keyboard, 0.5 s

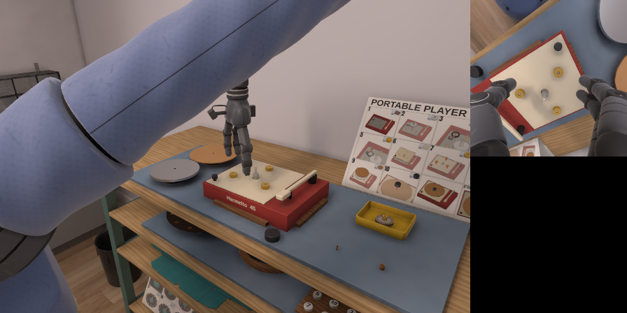R 0 371 876, 0 100 0, -27 0 96, 118, tips 0 -73 177, 15 67 178, -15 67 178. Base. Camera 506, -1 39 92, 100 3 0

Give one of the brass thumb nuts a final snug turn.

> d23 s18 q48 x36 thumb 0 13 0 index 0 -18 -4 middle 0 -18 -4
